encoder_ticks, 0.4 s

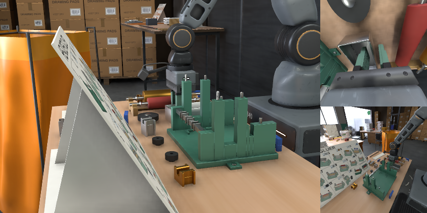R joints 8 16 132 -1 32 -9, 388 -49 31, 0 -1 -100, 3 -100 1, 26. Torso joints 428. Base. Camera 675 927 297, -22 -94 -25, -97 23 -3
2141,2227,3547,2038,2416,1942,26,428,0,0,2048

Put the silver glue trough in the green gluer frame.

2141,2227,3547,2038,2416,1942,0,428,0,0,2048
